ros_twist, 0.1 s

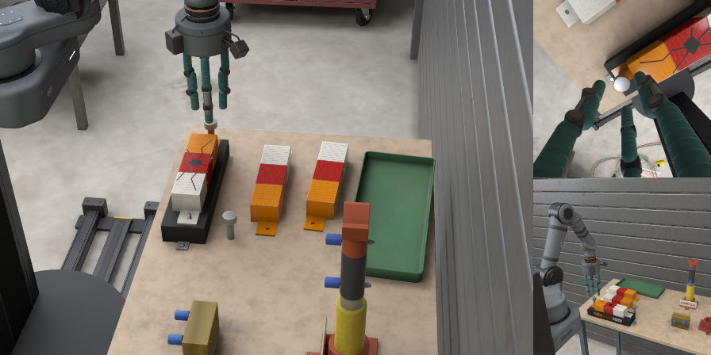R 438 60 129, 0 0 -100, 18 -98 0, 46. Base. Camera 771 -1343 1084, -12 78 -62, 99 14 -2

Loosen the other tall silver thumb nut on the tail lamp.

twist: {linear: {x: 0.000, y: 0.000, z: 0.000}, angular: {x: 0.00, y: 0.00, z: 0.00}}
gripper: {position: 0.046}
cmd_vel: {linear: {x: 0.000, y: 0.000}, angular: {z: 0.00}}
